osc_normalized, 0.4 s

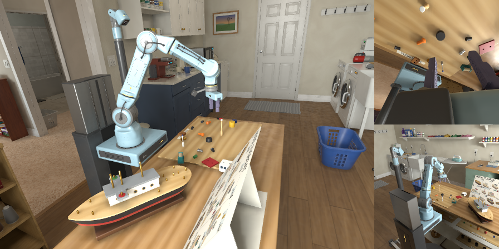R 504 170 1042, 1 0 -100, 74 -67 1, 53. Base. Camera 840 -836 1390, -40 83 -39, 91 41 -6

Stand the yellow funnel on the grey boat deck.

[0.117, 0.571, -0.204, 0.007, 0.001, -0.033, -0.47, 0.000, 0.000, 0.000]
